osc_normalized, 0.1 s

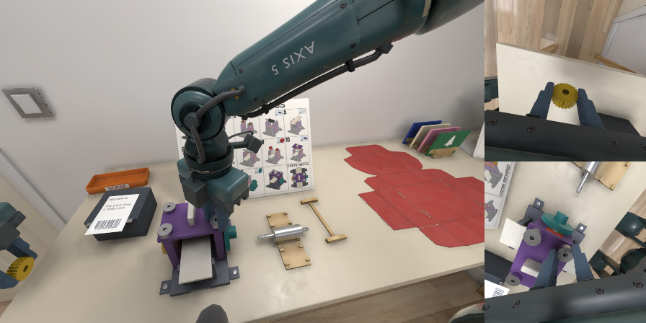R 335 6 1026, 0 1 -100, -71 -71 -1, 24. L 333 384 950, 1 0 -100, 100 5 1, 37. Base. Head -8 35. Camera 117 -12 1306, 81 -11 -57, -14 -99 0

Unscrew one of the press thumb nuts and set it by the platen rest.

[0.000, 0.000, 0.000, 0.000, 0.000, 0.341, 1.00, 0.000, 0.000, 0.000, 0.000, 0.000, 0.000, 0.99, 0.000, 0.000, 0.000, 0.000, 0.000]
